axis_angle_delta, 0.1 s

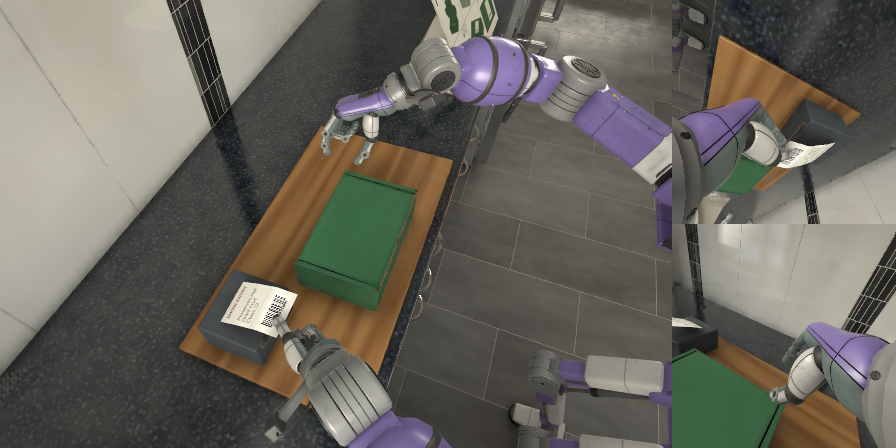R 707 -94 164, 16 39 -91, 95 18 24, 29, tips 15 17 124, 15 77 125, 6 44 74, -10 40 66. L 674 241 123, 86 -48 -16, 24 10 97, 0, tips 15 -41 124, 17 -50 125, 7 -44 67, -10 -40 59. Base. Camera 478 434 732, 25 -53 -81, -92 -39 -4

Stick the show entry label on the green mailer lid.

right position: 0.0 0.0 0.0; gripper: 2.9; index: 0.0 0.0 0.0; ring: 0.0 0.0 0.0
left position: 0.6 0.0 3.8; rotation: -0.99 0.11 -0.02 3.8; thumb: 0.5 -3.1 -1.6; index: 0.7 3.1 -1.8; middle: 0.0 0.0 -0.3; ring: 0.0 -0.1 -0.3
base: 0.0 0.0 0.0
